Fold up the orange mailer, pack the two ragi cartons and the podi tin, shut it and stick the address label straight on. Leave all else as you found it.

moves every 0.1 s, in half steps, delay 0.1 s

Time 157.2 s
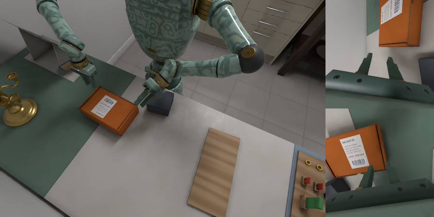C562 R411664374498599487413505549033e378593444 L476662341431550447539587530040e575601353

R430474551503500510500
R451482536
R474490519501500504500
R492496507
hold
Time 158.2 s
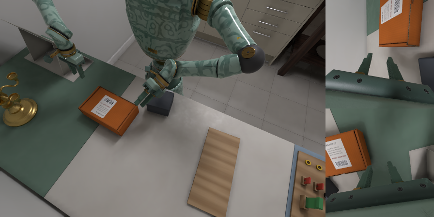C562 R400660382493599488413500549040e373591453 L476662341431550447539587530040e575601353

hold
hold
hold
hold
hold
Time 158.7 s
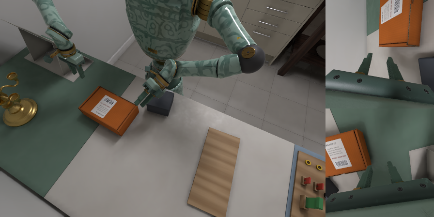C562 R400660382493599488413500549040e373591453 L476662341431550447539587530040e575601353

done
